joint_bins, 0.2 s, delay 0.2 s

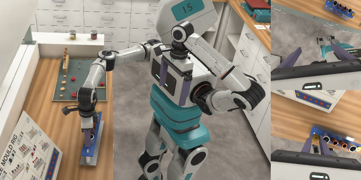R joints 96 -7 -90 48 -85 93 -106, 540 49 149, -1 0 -100, -33 -95 1, 29. L joints 161 46 -104 104 -32 114 -115, 252 216 455, 0 0 -100, 0 -100 0, 128. Torso joints 397. Base. Camera 870 970 1169, -41 -69 -60, -88 47 7

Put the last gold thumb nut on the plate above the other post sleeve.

128 128 128 129 128 128 129 0 128 128 128 128 128 128 128 255 128 128 128 128
